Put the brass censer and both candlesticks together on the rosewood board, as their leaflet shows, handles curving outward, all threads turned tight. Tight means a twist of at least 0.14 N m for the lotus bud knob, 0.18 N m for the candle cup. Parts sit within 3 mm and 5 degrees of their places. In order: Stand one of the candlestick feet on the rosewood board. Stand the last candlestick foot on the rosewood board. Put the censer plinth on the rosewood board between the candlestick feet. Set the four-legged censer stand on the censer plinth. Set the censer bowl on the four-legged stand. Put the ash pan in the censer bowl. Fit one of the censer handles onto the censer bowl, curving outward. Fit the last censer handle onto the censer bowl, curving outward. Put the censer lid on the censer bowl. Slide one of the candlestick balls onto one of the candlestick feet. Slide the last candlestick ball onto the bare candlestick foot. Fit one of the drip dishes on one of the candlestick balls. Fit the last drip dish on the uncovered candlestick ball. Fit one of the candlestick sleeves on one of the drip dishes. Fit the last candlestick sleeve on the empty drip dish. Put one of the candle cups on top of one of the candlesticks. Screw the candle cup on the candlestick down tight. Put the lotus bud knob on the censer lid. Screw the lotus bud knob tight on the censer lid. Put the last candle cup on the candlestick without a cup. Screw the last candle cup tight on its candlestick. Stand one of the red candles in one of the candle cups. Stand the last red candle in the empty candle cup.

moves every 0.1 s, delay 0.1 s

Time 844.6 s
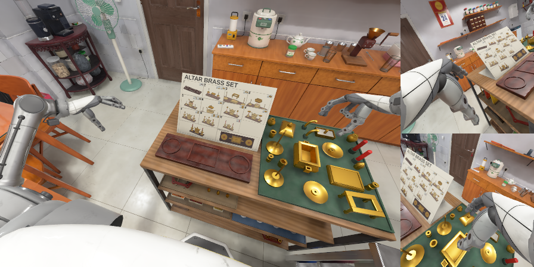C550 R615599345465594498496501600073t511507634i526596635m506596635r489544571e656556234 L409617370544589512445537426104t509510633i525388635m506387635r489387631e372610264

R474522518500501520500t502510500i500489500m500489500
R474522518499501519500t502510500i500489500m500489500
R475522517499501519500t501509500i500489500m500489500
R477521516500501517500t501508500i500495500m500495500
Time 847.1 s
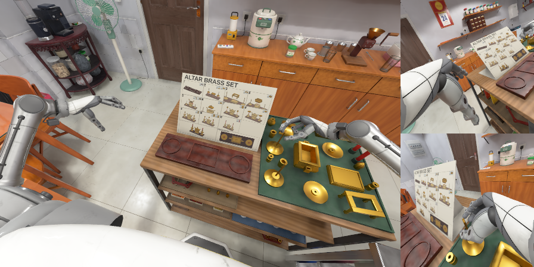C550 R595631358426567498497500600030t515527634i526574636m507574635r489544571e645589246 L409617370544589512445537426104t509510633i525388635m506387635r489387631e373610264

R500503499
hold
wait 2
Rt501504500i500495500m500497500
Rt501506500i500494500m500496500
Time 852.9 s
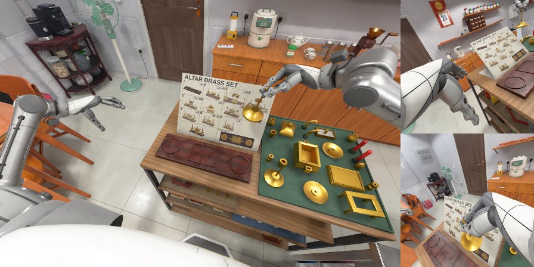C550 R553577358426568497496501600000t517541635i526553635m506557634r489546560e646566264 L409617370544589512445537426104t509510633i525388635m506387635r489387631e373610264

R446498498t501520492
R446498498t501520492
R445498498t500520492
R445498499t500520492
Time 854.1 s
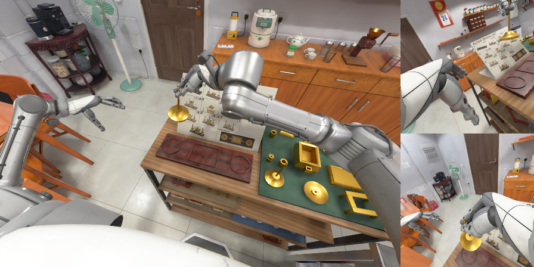C550 R483578359426567497496500600000t517541634i526553635m506557634r489546560e600579303 L410617370544589512445537426104t509510633i525388635m506387635r489387631e373610263

R472526498t500520493e473520501
R484532499t500520493e484525494
R493535499500500501500t500520492i499496498e491525490
R498537498t500520492e496525488
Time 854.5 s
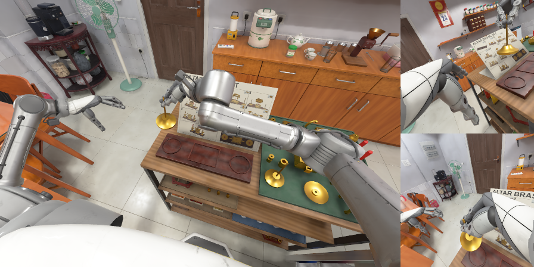C550 R472590359426567497497500600000t517541635i526553635m506557634r489546560e589587305 L410617370544589512445537426104t509510633i525388635m506387635r489387631e373610263

R501537498t500520492e498524487
R501537498t499520492e498524487
R501536498t499520493e497523486
R501536498t499520493m500497499e497521486
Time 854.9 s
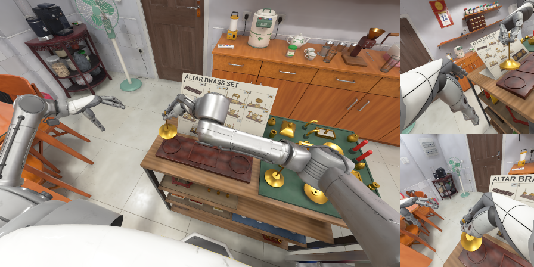C550 R471606359426567497496501600000t517541634i526553635m506557634r489546560e588597299 L410617370544589512445537426104t509510633i525388635m506387635r489387631e373610263

R501535498t499520493e496519487
R501531498t499521492e496517488
R501523499t499521492e496513491
R501514499t499520492m500496498e497508495
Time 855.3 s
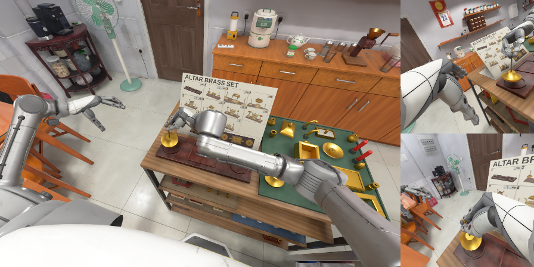C550 R471621359426567497496501600000t517541635i526553635m506557635r489546560e587606293 L410617370544589512445537426104t509510633i525388635m506387635r489387631e373610263

R502507499t499520492e498504498
R501502498t499520492e499501499
Rt499520492
Rt499520492
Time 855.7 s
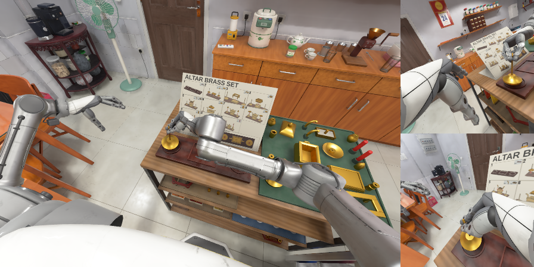C550 R471624359426567497496500600000t517541635i526553635m507557635r489546560e586608292 L410617370544589512445537426104t509510633i525388635m506387635r489387631e373610263

Rt499520492
Rt499520492
Rt499520492
Rt499520492
Rt499520492
Rt499520492
Rt499520493i499497499
Rt499520493
R502497498t499521492
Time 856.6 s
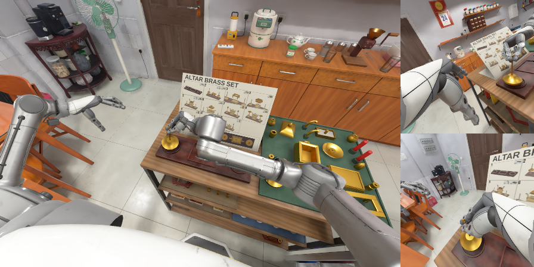C550 R471624359426567497496501600000t517541634i526554636m507557635r489546560e586608292 L410617370544589512445537426104t509510633i525388635m506387635r489387631e373610263

Rt499520492i498495498
Rt498520492
Rt498520492
Rt498520492
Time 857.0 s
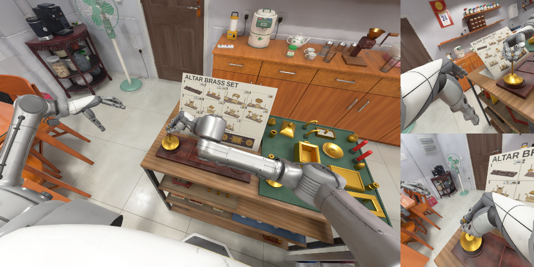C550 R471624359426567497496501600000t517541634i526554636m507557635r489546560e586608292 L410617370544589512445537426104t509510633i525388635m506387635r489387631e373610263

R501499499t498520492
R502500498t498520492
R503502497501500500500t498520492
R503503497t498520492i499495498
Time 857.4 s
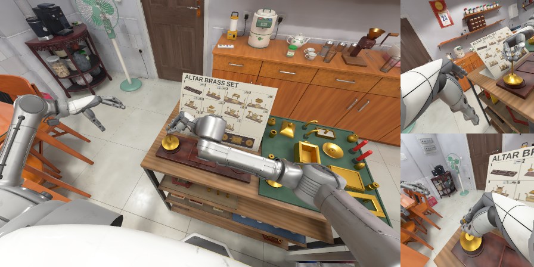C550 R472625359426567497496500600000t517541634i526554636m507557635r489546560e586608291 L410617370544589512445537426104t509510633i525388635m506387635r489387631e373610263

R502504498t498520492
R501504498t498520492
R500503498t498520492
R499502500t498520492
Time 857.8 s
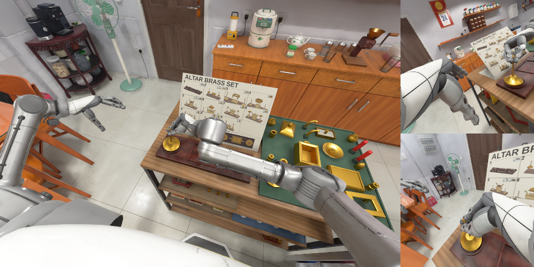C550 R472627358426567497496500600000t517541634i526554636m507557635r489546560e587610290 L410617370544589512445537426104t509510633i525388635m506387635r489387631e373610263

R499502501t498520492
R498502502t498520492
R497502502t498520492
R497502502t498520492
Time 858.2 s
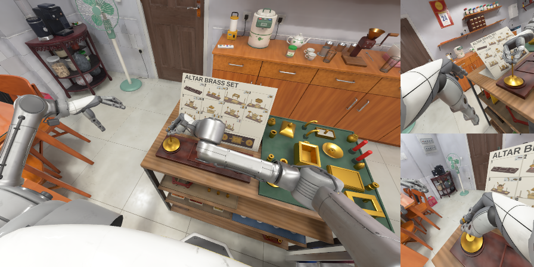C550 R471628360426567497496500600000t517541634i526555636m507557634r489546560e585610290 L410617370544589512445538426104t509510633i525388635m506387635r489387631e373610264

R498501501t498520492m500497499
R500501501t498520492
Rt498521492
Rt498521492i499496499m500498500
Rt498521492
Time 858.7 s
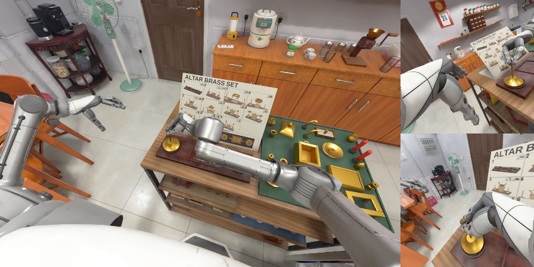C550 R470628360426567497496500600000t517541634i526554636m507556634r489546560e584610291 L410617370544589512445538426104t509510633i525388635m506387635r489387631e373610264

Rt498521492
Rt498520492i498494498
R501500498t498515495i498494498
Rt499505498i499498499m500499499
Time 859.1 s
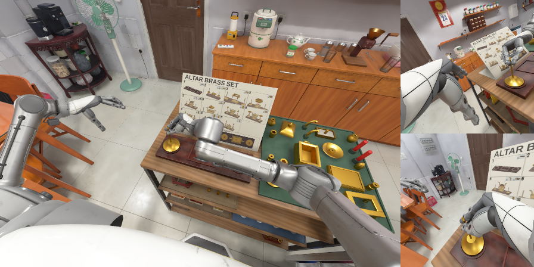C550 R470628360426567497496500600000t517542634i527556636m507557635r489546560e584610291 L410617370544589512445537426104t509510633i525388635m506387635r489387631e373610264

Rt500499500i500501500m500501500
hold
Rt500500499
Ri501504501m500502500
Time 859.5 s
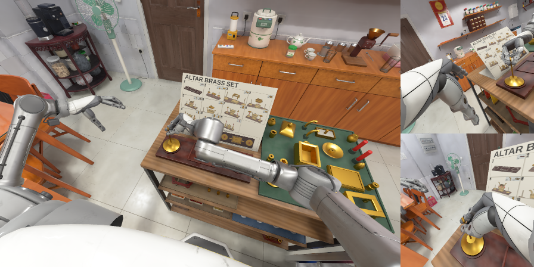C550 R470628360426567498496500600001t517540635i527556636m507558635r489546560e584610291 L410617370544589512445537426104t509510633i525388635m506387635r489387631e373610264

Rt500499500i500506501m500504500
Rt499495500i500511500m500507501r500499503
Rt498491500i499512497m500509501r500498506
Rt499491500i499516498m500509500r500498508
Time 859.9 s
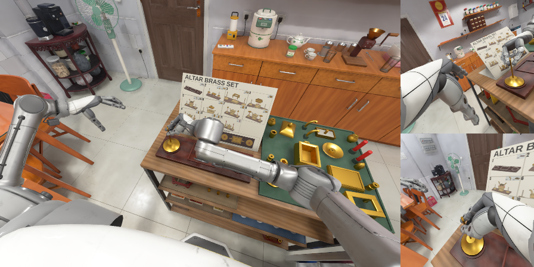C550 R470629360426567498496500600007t516538634i527560637m507562635r489546561e584610291 L410617370544589512445538426104t509510633i525388635m506387635r489387631e373610264

Rt499495500i499508499r500498507
Rt500499500i500502501m500503500r500499505
R500498499
R500492499i500498500
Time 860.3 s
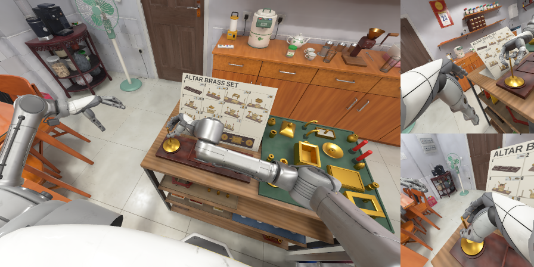C550 R470629360426567498496500600026t515530634i526573635m507571635r489543570e584610291 L410617370544589512445537426104t509510633i525388635m506387635r489387631e373610264

R501484499r500500501
R501474499e503486512
R501469499e504482514
R500472498
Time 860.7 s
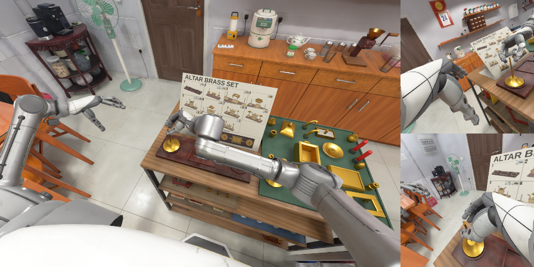C550 R470623360426567498497500600024t515530634i526571635m507571635r489543571e585607293 L410617370544589512445538426104t509510633i525388635m506387635r489387631e373610264

R500479498
R501488498
R501493499
hold
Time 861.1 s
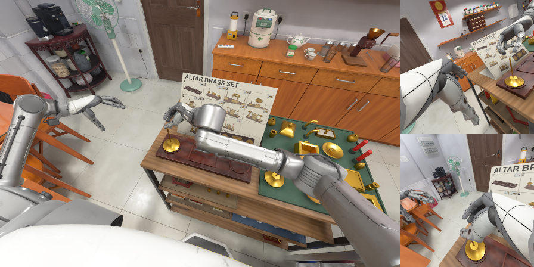C550 R470614360426567498497500600024t515530634i526571635m507571635r489543571e586603296 L410617370544589512445538426104t509510633i525388635m506387635r489387631e373610264

hold
hold
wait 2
R511499495t500497500i500503500m500503500
R523499491500499500500
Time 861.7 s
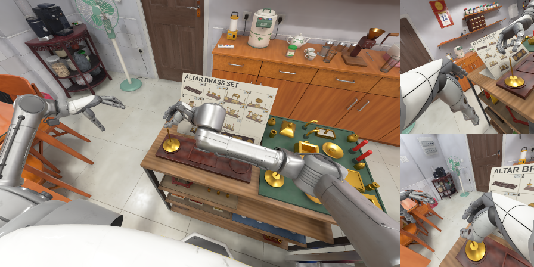C550 R470613360426567498496500600024t515530634i526571635m507571635r489543571e586602297 L410617370544589512445538426104t509510633i525388635m506387635r489387631e373610264

R536500486500498500500e535497488
R545500483500498500500e544494484
R550500482500497500500e548492480
R551500481e549490477
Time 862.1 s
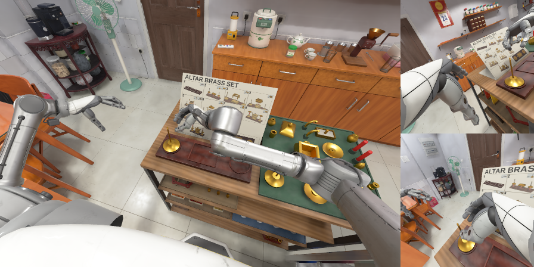C550 R484613355426567497495499600030t515528634i526574635m507574635r489543571e599602291 L410617370544589512445538426104t509510633i525388635m506387635r489387631e373610264

R551500481499497500500
R552500481499497500500
R552500481500497500500
R552500481500497500500
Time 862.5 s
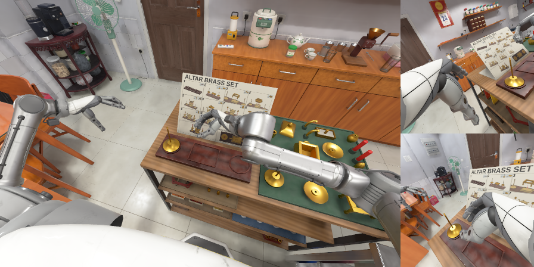C550 R508614347426567494491500600030t515527634i526574635m507574635r489543571e624596276 L410617370544589512445538426104t509510633i525388635m506387635r489387631e373610264

R552500481500497500500e545470467
R553500481499497500500
R552499481499497500500
R552499481500497500500
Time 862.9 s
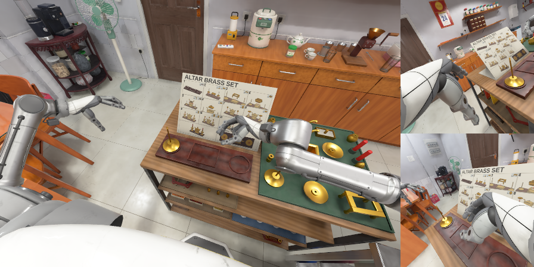C550 R527614340426567492488499599030t515527634i526574635m507574635r489543571e638587265 L410617370544589512445538426104t509510633i525388635m506387635r489387631e373610264

R552500481500497500500
R552500481499497500500
R552500481499497500500
R551500481500497500500e515428482
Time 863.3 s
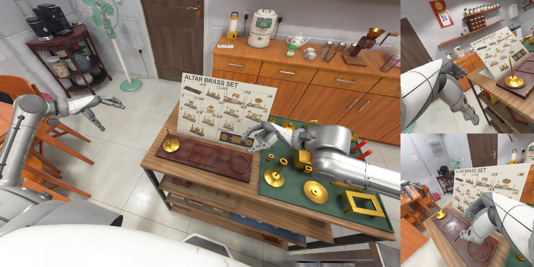C550 R548614332427567489484500599030t515527634i526574635m507574635r489543571e651569250 L409617370544589512445538426104t509510633i525388635m506387635r489387631e373610264

R543500485500498500500e508432492 Le500500501
R535499490e503452494 Le500500500
R529499491499499499500e502480488 Le500500500
R528499489499498499500e504501479
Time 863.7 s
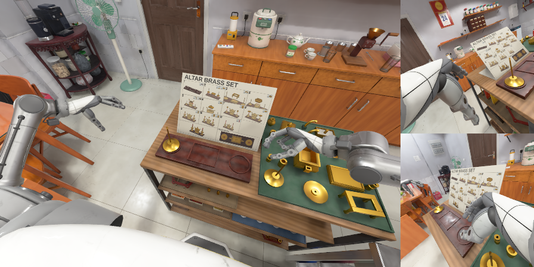C550 R566614326426566487482499598030t515527634i526574635m507574635r489543571e655545243 L409617370544589512445538426104t509510633i525388635m506387635r489387631e373610264

R532500487500497500500e505511474
R533502487500497500500
R523506490
R511509495
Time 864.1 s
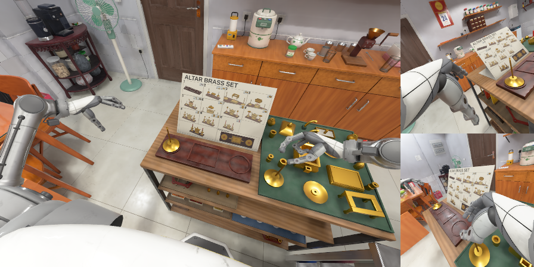C550 R579615321427567485480499598030t515527634i526574635m507574635r489543571e657547232 L409617370544589512445538426104t509510633i525388635m506387635r489387631e372610264

R504508499
hold
R500501499
hold
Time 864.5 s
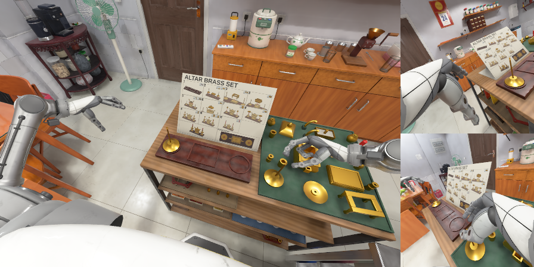C550 R582618320427567484479500598030t515527634i526574635m507574635r489543571e657549230 L409617370544589512445537426104t509510633i525388635m506387635r489387631e373610264

hold
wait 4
R499500499
hold
hold
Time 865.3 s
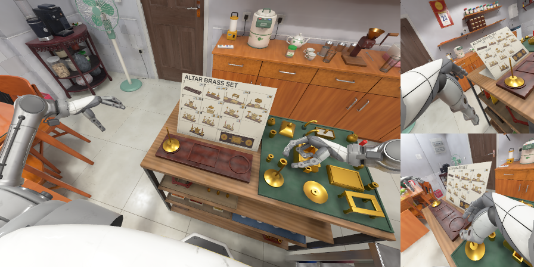C550 R582619320427567484479500598030t515527634i526574635m507574635r489543571e657549231 L409617370544589512445537426104t509510633i525388635m506387635r489387631e373610264

R500509499
R499519498
R500524498
R500522499
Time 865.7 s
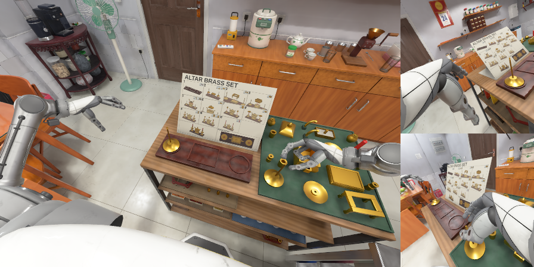C550 R582624320427567484479500598030t515527634i526574635m507574635r489543571e657552231 L410617370544589512445537426104t509510633i525388635m506387635r489387631e373610264

R500518499
R500513499
R500508499
R500504499
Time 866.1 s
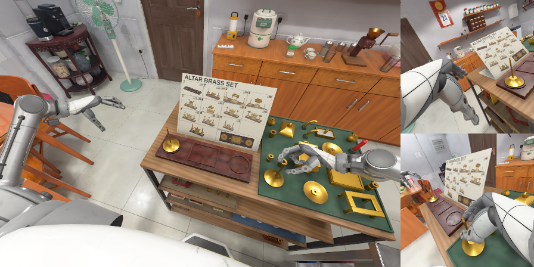C550 R582631320427567484479500598030t515527634i526574635m507574635r489543571e656558232 L409617370544589512445537426104t509510633i525388635m506387635r489387631e373610264

hold
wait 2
Rt501504500i500497500m500496500
Rt501505500i500495500m500495500
Rt501505500i500495500m500495500
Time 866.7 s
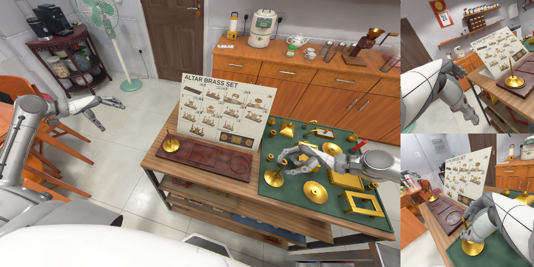C550 R582632320427567484479500598029t515528634i526573635m507573635r489543571e656559233 L409617370544589512445537426104t509510633i525388635m506387635r489387631e373610264

Rt501504500i500495500m500495500
Rt501503500i500495500m500495500
Rt501503500i500495500m500495500
Rt501504500i500495500m500495500
